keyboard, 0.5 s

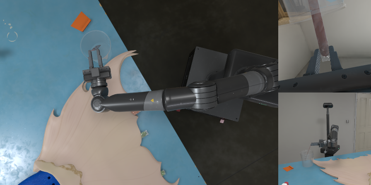R -198 915 232, -17 5 98, -99 0 -17, 24. Camera 1145, -1 100 7, 100 1 0

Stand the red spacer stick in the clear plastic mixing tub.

> f42 w3 x9
